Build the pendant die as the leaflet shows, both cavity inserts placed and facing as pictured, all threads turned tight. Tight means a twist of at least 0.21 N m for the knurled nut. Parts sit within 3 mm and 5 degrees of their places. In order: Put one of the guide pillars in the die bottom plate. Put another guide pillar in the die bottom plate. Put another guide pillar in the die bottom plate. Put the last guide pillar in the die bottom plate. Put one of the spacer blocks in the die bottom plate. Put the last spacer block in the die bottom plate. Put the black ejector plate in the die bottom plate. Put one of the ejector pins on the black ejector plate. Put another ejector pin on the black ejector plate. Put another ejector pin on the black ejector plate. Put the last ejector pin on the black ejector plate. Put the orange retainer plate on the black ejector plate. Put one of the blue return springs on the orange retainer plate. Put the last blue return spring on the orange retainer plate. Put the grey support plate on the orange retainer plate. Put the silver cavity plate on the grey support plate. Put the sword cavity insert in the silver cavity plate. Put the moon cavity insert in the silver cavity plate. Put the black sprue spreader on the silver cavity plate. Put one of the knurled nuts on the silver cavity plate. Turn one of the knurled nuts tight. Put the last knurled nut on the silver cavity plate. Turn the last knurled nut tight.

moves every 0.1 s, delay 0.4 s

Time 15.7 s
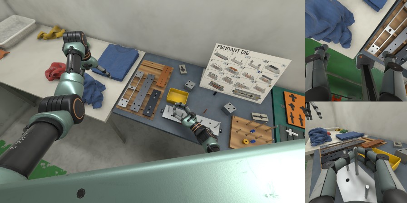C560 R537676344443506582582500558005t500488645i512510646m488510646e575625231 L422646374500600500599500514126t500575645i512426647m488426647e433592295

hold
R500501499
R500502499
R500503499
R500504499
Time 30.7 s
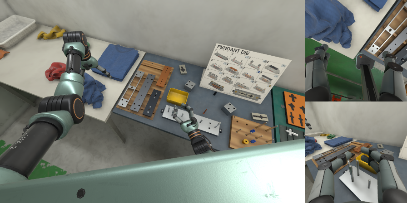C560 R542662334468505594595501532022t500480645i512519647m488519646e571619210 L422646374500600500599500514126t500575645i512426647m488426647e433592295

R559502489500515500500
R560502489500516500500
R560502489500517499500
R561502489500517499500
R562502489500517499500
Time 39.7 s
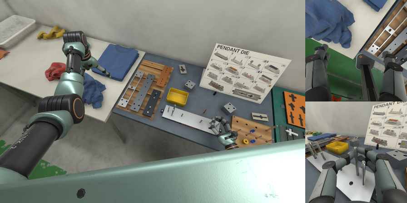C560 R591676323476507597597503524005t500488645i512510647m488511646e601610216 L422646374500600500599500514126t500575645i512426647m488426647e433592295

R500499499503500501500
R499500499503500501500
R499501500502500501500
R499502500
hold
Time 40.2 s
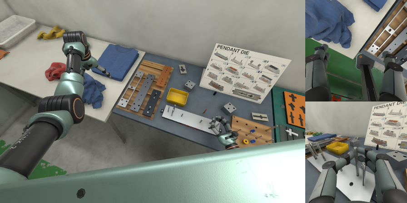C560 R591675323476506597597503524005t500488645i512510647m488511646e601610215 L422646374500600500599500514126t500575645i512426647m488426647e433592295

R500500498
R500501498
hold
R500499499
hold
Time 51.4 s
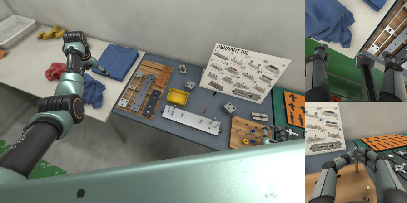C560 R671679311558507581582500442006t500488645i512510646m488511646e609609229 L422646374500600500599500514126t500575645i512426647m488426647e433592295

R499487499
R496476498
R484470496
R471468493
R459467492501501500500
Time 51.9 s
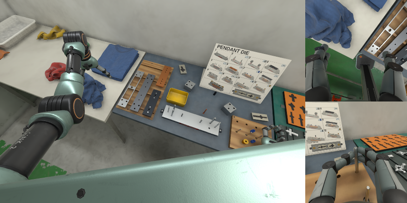C560 R671679311558507581582500442005t500489645i512511647m488511646e609609229 L422646374500600500599500514126t500575645i512426647m488426647e433592295

R450469492501502500500
R442476493500502499500
R439485495500503499500
R438493497
R437498498501501500500
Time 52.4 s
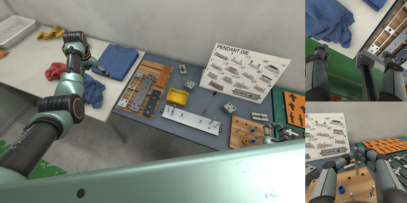C560 R660665309558507581581500441005t500489645i512510647m488511646e617595216 L422646374500600500599500514126t500575645i512426647m488426647e432592295

R437502499501498500500
R438504500501495499500
R437506501501490499500
R439508503500486500500
R443514509500484500500
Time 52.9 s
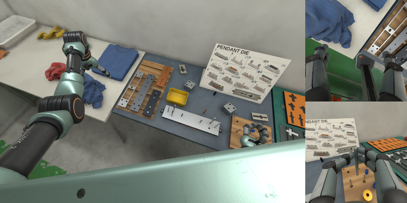C560 R628658306563508578578499437005t500489645i512510647m488511646e604600203 L422646374500600500599500514126t500575645i512426647m488426647e433592295

R450520516500483500500
R467526519500486501500
R485530517500491501500
R496523510
R499511504
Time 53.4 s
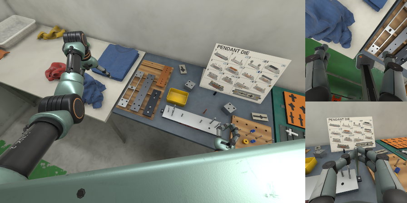C560 R596662308549507587587499451005t500489645i512510647m488511646e577608196 L422646374500600500599500514126t500575645i512426647m488426647e433592296

hold
R499500498
hold
R500500499
hold
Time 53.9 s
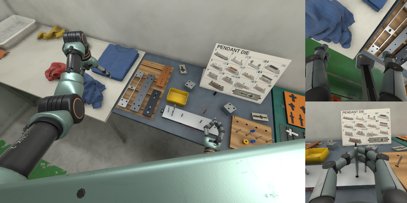C560 R587674315537507593593499463005t500489645i512510647m488511646e573615203 L422646374500600500599500514126t500575645i512426647m488426647e433592295

hold
hold
R500500499501500500500
R499501498502499500500
R499502498502499500500
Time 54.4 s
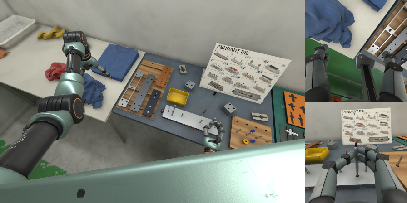C560 R587674315537507593593500463005t500489645i512510647m488511646e573615203 L422646374500600500599500514126t500575645i512426647m488426647e433592295

R500503499
hold
R500501499
hold
R500500499
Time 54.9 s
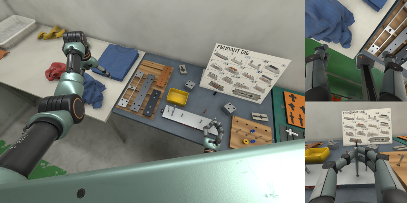C560 R587675315536505593593500464005t500489645i512510647m488511646e573616204 L422646374500600500599500514126t500575645i512426647m488426647e433592295

R500501499
hold
R500501499
R500501499
R500502499t500509496i500491496m500492497
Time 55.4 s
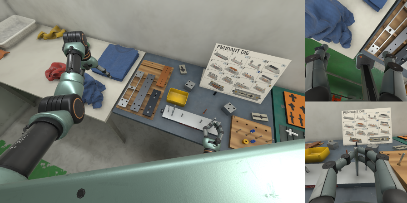C560 R587676315536505593593500464005t500489645i512510647m488511646e573616205 L422646374500600500599500514126t500575645i512426647m488426647e433592295

R500503499
R500504499
R500505499
R500505499
hold
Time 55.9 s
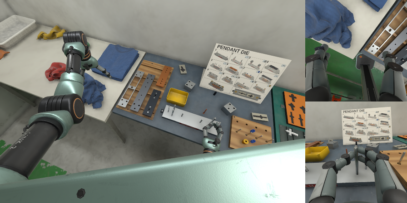C560 R587677315536505593593500464005t500489645i512510647m488511646e572616206 L422646374500600500599500514126t500575645i512426647m488426647e433592295

hold
hold
hold
R500497499
R500496500
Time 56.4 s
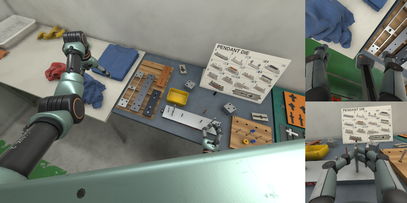C560 R587680315536505593593500464005t500488645i512510647m488511646e572617207 L422646374500600500599500514126t500575645i512426647m488426647e433592295

hold
R500499499502501499500
R500500499505501499500
R500502499505500499500
R500502499
R500502499
hold
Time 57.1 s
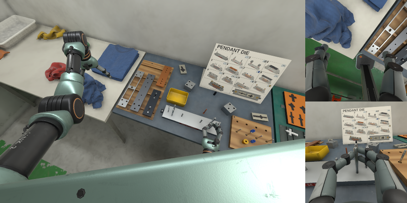C560 R587679315536504593593500464005t500488645i512510647m488511646e572617207 L422646374500600500599500514126t500575645i512426647m488426647e433592295

R500501499
R500502499
R500499499
hold
hold
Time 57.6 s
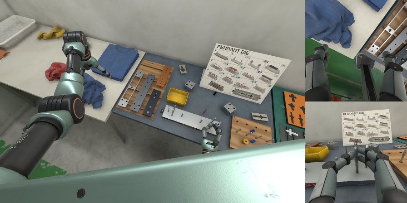C560 R587680315536500593593501464005t500488645i512510647m488510646e571619210 L422646374500600500599500514126t500575645i512426647m488426647e433592295

hold
hold
hold
hold
R500498500
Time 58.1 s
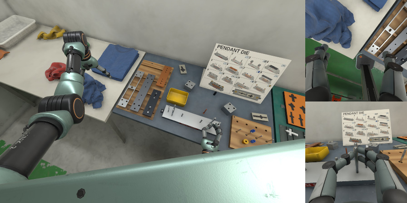C560 R587680315536500593593501464005t500488645i512510647m488510646e571619209 L422646374500600500599500514126t500575645i512426647m488426647e433592295

R500497500
R500496499
hold
R500499499502500499500
R500501500503500499500
R500502500
R500502500501500500500
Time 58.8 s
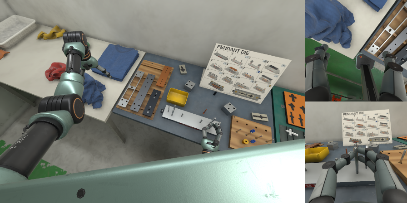C560 R587679315536500593593501464005t500488645i512510647m488510646e571618209 L422646374500600500599500514126t500575645i512426647m488426647e433592295

R500501499
R500501499
hold
R500499499
hold
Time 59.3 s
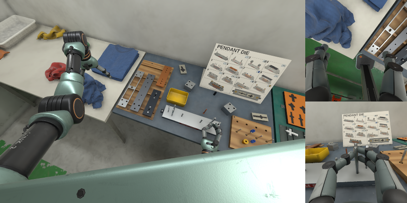C560 R587680315536497593593501464005t500488645i512510647m488510646e571619211 L422646374500600500599500514126t500575645i512426647m488426647e433592295

hold
hold
hold
hold
hold
R500498500
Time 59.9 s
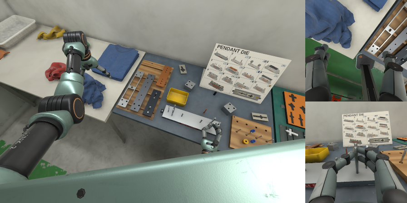C560 R587680315536497593593501464005t500488645i512510647m488510646e571619211 L422646374500600500599500514126t500575645i512426647m488426647e433592295

R501497500
R501496500
R500497499
R500500499501500499500
R500503499502500499500
R500504500
R500504500502500500500
R500499499500500500500
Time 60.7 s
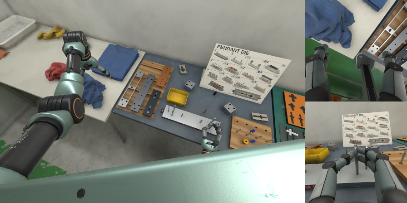C560 R587679315536497593593501464005t500488645i512510647m488510646e571619210 L422646374500600500599500514126t500575645i512426647m488426647e433592295

R500499498499500500500
hold
hold
R500499499
hold
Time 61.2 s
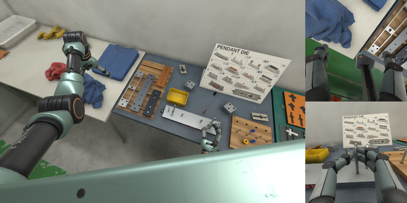C560 R587680315536495593593501464005t500488645i512510647m488510646e570620212 L422646374500600500599500514126t500575645i512426647m488426647e433592295

hold
R500498499
R500497499
R500496500501500500500
hold
R500499499
R500501497500500499500
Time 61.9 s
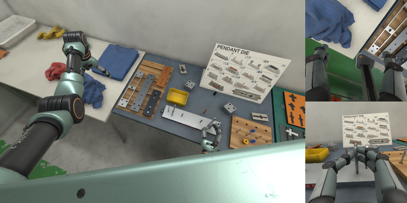C560 R587680315536495593593501464005t500488645i512510647m488510646e570620212 L422646374500600500599500514126t500575645i512426647m488426647e433592295

R499503498
R499503499
R500502499
R500502498
R500499499
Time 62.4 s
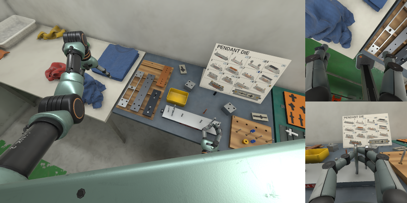C560 R587680314536494593593500464005t500488645i512510647m488510646e570620211 L422646374500600500599500514126t500575645i512426647m488426647e433592295

hold
Rm500491496
hold
hold
hold
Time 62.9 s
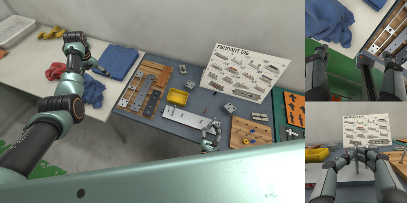C560 R587680315536494593593500464005t500488645i512510647m488511646e570620212 L422646374500600500599500514126t500575645i512426647m488426647e433592295

R500499498
R500498498
R500496499
hold
hold
R500500499501500500500
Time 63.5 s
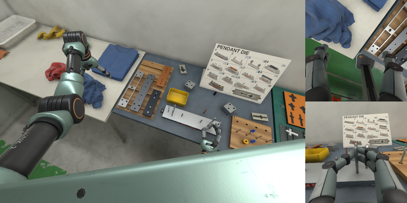C560 R587680314536494593593500464005t500488645i512510647m488510646e570620212 L422646374500600500599500514126t500575645i512426647m488426647e433592295

R500502499502500500500
R500503499
R500502499
R500502499
hold
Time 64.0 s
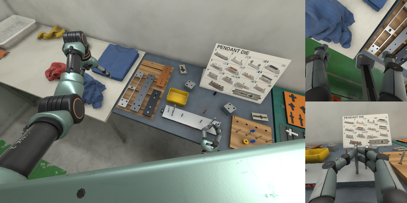C560 R587679314536494593593500464005t500488645i512510647m488510646e570620211 L422646374500600500599500514126t500575645i512426647m488426647e433592295

R500499499
hold
hold
hold
hold
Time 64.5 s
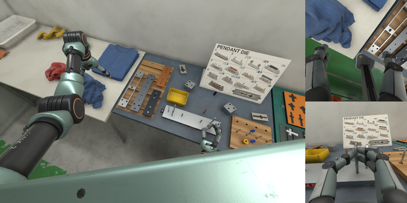C560 R587680314536492593593501464005t500488645i512510647m488510646e570621213 L422646374500600500599500514126t500575645i512426647m488426647e433592296

hold
R500499499
R500497499
R500496499
hold
R500498499
R501499499
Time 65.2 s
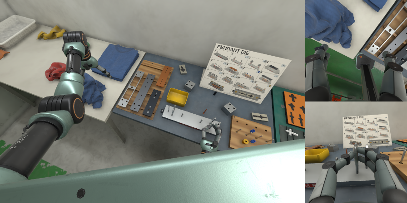C560 R587680314536493593593501464005t500488645i512510647m488510646e570620213 L422646374500600500599500514126t500575645i512426647m488426647e433592295

R501501499
R500502499
R500502499
R500501499
R500501499
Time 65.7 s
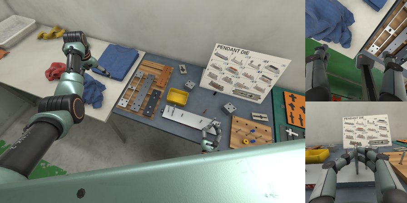C560 R587679314536493593593501464005t500488645i512510647m488510646e570620212 L422646374500600500599500514126t500575645i512426647m488426647e433592295

R500502499
R500499499
R500499499500500500500
hold
hold
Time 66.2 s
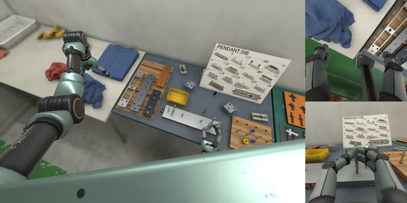C560 R587680314536493593593501464005t500488645i512510647m488510646e570620213 L422646374500600500599500514126t500575645i512426647m488426647e433592295

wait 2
Rt500508497i500494497m500494497
Rt500503499i500498499m500498499
Rt500499500i500501500m500501500
Rt500498500i500502500m500502500
Rt500497500i500503500m500503500
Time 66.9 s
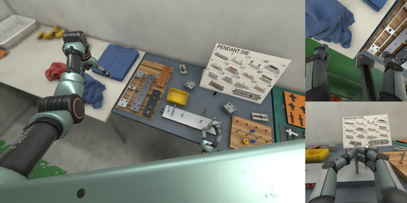C560 R587680314536493593593501464005t500488645i512510646m488510646e570620213 L422646374500600500599500514126t500575645i512426647m488426647e433592295

Rt500496500i500504500m500504500
Rt500494500i500507500m500506500
hold
Ri500504500
hold
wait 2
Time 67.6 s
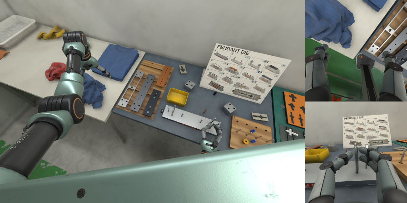C560 R587680314536493593593501464017t500482646i512516647m488516646e570620213 L422646374500600500599500514126t500575645i512426647m488426647e433592295

hold
R500486499t500492500i500508500m500509501
R500471500t500483500i500517500m500517501
R497460504498498499500t500476500i500524500m500524500
R492458512496495498500t500481500i500520500m500520500
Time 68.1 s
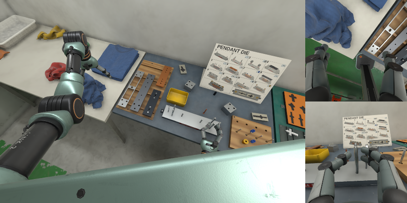C560 R587680314536493593593501464022t500480646i512519647m488518646e570620213 L422646374500600500599500514126t500575645i512426647m488426647e433592295

R482473528493490496500
R473492543489484494500
R466499550487480493500
R463499549487478494500
R461497544486477496500
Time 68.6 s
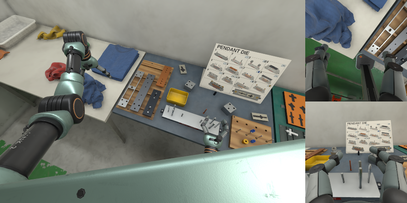C560 R584664319531496595595497469068t500457646i512542647m488542647e573615204 L422646374500600500599500514126t500575645i512426647m488426647e433592296

R460495540486476498500
R466495530488478498500
R478497518490484497500
R484497514491487496500
R484496514491487495500
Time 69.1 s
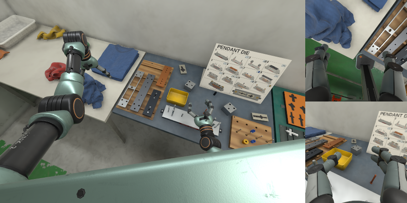C560 R564663344494519598598485509074t500454646i512545647m488545647e578619213 L422646374500600500599500514126t500575645i512426647m488426647e433592295

R485497513491483490500
R487498513492478483500
R494499511493476478500
R501501509495476475500
R509503507496477474500
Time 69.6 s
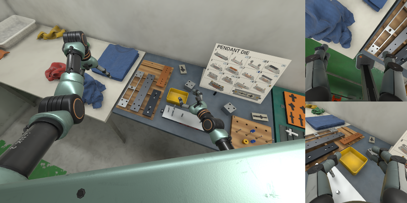C560 R551662354469537587590482540074t500454646i512545647m488545647e582622225 L422646374500600500599500514126t500575645i512426647m488426647e433592295

R516505506496477473500
R524507505496477473500
R531508505495477474500
R540509504494478474500
R548511503493479475500
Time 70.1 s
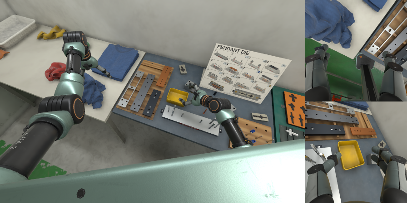C560 R551664359458563566550456574074t500454646i512545647m488545647e590622241 L422646374500600500599500514126t500575645i512426647m488426647e433592295

R553511501492480476500
R555511498491482479500
R554510494491485483500
R555509492490487485500
R555508489489489487500
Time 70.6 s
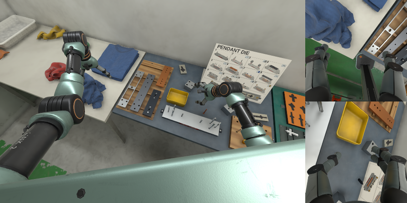C560 R572670361471586542492454589074t500454646i512545647m488545647e598618256 L422646374500600500599500514126t500575645i512426647m488426647e433592295

R554507486489490489500
R553507482489491490500
R550506480489493492500
R542508481490495494500
R529511485493497496500
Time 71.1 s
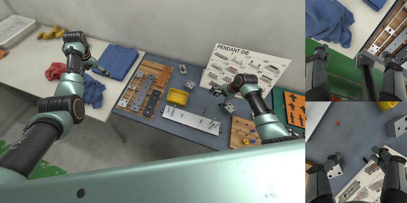C560 R603676357490598519459478588074t500454646i512545647m488545647e605611266 L422646374500600500599500514126t500575645i512426647m488426647e433592295

R516509491496498498500
hold
R499499498
R499498498500500499500
hold
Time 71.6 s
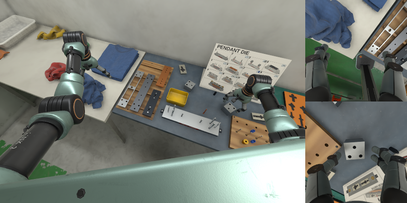C560 R625682348499600502448498585074t500454646i512545647m488545647e609605271 L422646374500600500599500514126t500575645i512426647m488426647e433592295

R499499499
R498506500
R499516501
R499520501
R498517500
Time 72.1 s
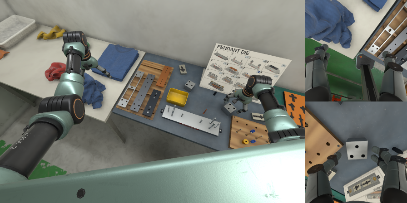C560 R626682348499600501448499585074t500454646i512545647m488545647e609605271 L422646374500600500599500514126t500575645i512426647m488426647e433592295

R499509499
hold
hold
hold
R499499499
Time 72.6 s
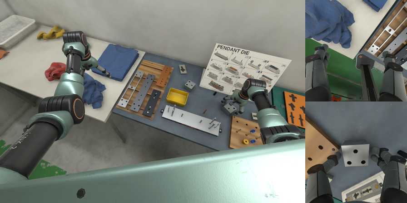C560 R625691348499600500448499585074t500454646i512545647m488545647e604607275 L422646374500600500599500514126t500575645i512426647m488426647e433592294

Rt500505500i500495500m500495500
hold
hold
Rt500505500i500495500m500495500
Rt500505500i500495500m500495500
